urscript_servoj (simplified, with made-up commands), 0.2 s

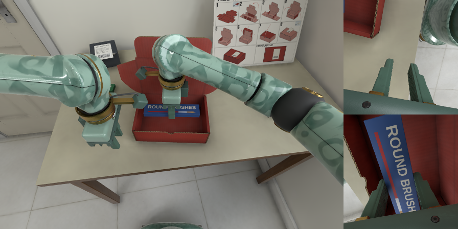R joints 73 8 -70 85 108 -128 27, 486 -1 105, 0 0 -100, 100 -2 0, 41. L joints 99 43 -99 132 114 -99 30, 359 146 146, 0 -1 -100, -100 0 0, 25. Torso joints 289. Base. Head 0 55. Camera 158 0 543, 57 0 -82, 0 -100 0
right: servoj([1.2682, 0.1360, -1.2187, 1.4837, 1.8805, -2.2423, 0.4671])
right: rq_move(160)
left: servoj([1.7318, 0.7477, -1.7343, 2.3004, 1.9911, -1.7303, 0.5161])
left: rq_move(196)
set_torso([0.289])
set_base([0.000, 0.000, 0.0000])
set_head([0.0003, 0.9590])

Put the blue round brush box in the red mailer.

right: servoj([1.2549, 0.1355, -1.2159, 1.4787, 1.8604, -2.2325, 0.4533])
right: rq_move(166)
set_base([0.000, 0.000, 0.0001])
set_head([0.0033, 0.9596])
